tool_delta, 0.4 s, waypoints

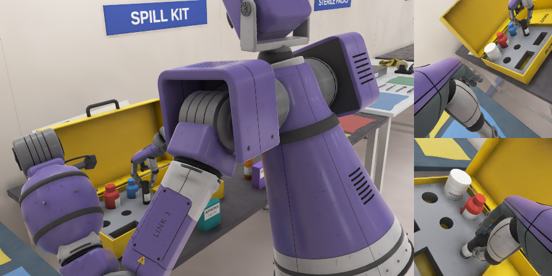R -209 540 1079, -3 100 0, -97 -3 26, 16, tips 15 29 124, 24 62 125, 6 59 125, -10 43 56. L -320 437 718, 0 100 0, 38 0 -93, 96, tips 15 12 123, 21 -106 124, 4 -106 125, -13 -107 122. Base. Camera 649, -1 35 94, 100 4 0

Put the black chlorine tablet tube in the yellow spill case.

R500500510500500501486t502513497i499492497m500495498r500500500 L501500500500499499500 B499500500
